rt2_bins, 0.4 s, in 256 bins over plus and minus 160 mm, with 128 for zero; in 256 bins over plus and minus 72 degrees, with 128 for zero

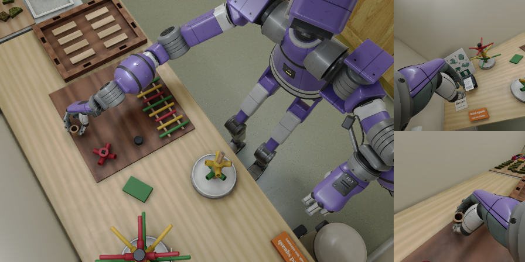R 704 -388 36, 51 19 -84, 35 -94 0, 23, tips 15 28 124, 24 65 125, 6 67 125, -10 40 64. L 451 318 449, 0 0 -100, -100 0 0, 14, tips 15 -32 124, 23 -61 125, 6 -61 125, -10 -40 66. Base. Camera 817 237 1266, -32 -25 -92, -72 69 6

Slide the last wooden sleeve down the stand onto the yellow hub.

0 125 133 146 128 128 130 238 129 130 127 128 126 127 128 126 127 128 128 126 128 128 128 128 128 128 218 128 128 128 128 128 128 128 128 128 128 128 128 128 128 128
